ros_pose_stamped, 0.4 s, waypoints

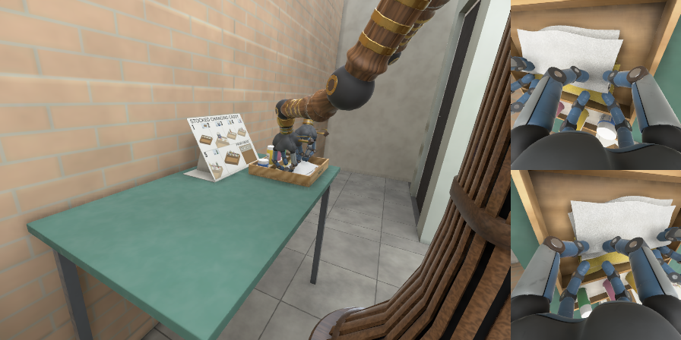R 563 -505 57, -1 34 -94, 71 67 24, 42, tips 0 -31 179, 31 0 179, 0 31 179, -31 0 179. L 563 -317 57, 0 -34 -94, -72 66 -24, 43, tips 0 31 179, 31 0 179, 0 -31 179, -31 0 179. Base. Camera 181 715 378, 45 -84 -31, -87 -49 4
right_pose: {position: {x: 0.5634, y: -0.5055, z: 0.0568}, orientation: {x: -0.375, y: -0.910, z: -0.160, w: 0.070}}
right_gripper: {position: 0.0424}
right_thumb: {thumb_x: 0.0000, thumb_y: -0.0310, thumb_z: 0.1790}
right_index: {index_x: 0.0307, index_y: -0.0001, index_z: 0.1791}
right_middle: {middle_x: 0.0000, middle_y: 0.0311, middle_z: 0.1791}
right_ring: {ring_x: -0.0313, ring_y: -0.0004, ring_z: 0.1791}
left_pose: {position: {x: 0.5625, y: -0.3173, z: 0.0572}, orientation: {x: 0.382, y: -0.908, z: 0.160, w: 0.067}}
left_gripper: {position: 0.0427}
left_thumb: {thumb_x: 0.0000, thumb_y: 0.0313, thumb_z: 0.1792}
left_index: {index_x: 0.0312, index_y: 0.0000, index_z: 0.1792}
left_middle: {middle_x: 0.0000, middle_y: -0.0310, middle_z: 0.1791}
left_ring: {ring_x: -0.0312, ring_y: -0.0001, ring_z: 0.1792}
base: {forward: 0.0000, left: 0.0000, turn_left: 0.000}

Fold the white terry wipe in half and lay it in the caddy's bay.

right_pose: {position: {x: 0.5634, y: -0.5059, z: 0.1135}, orientation: {x: -0.375, y: -0.910, z: -0.162, w: 0.066}}
right_gripper: {position: 0.0425}
right_thumb: {thumb_x: 0.0000, thumb_y: -0.0317, thumb_z: 0.1789}
right_index: {index_x: 0.0311, index_y: 0.0001, index_z: 0.1793}
right_middle: {middle_x: 0.0000, middle_y: 0.0317, middle_z: 0.1792}
right_ring: {ring_x: -0.0312, ring_y: -0.0003, ring_z: 0.1792}
left_pose: {position: {x: 0.5626, y: -0.3169, z: 0.1134}, orientation: {x: 0.382, y: -0.908, z: 0.160, w: 0.065}}
left_thumb: {thumb_x: 0.0000, thumb_y: 0.0316, thumb_z: 0.1790}
left_index: {index_x: 0.0309, index_y: 0.0000, index_z: 0.1790}
left_middle: {middle_x: -0.0003, middle_y: -0.0309, middle_z: 0.1790}
left_ring: {ring_x: -0.0309, ring_y: -0.0002, ring_z: 0.1792}
base: {forward: 0.0001, left: 0.0001, turn_left: 0.000}
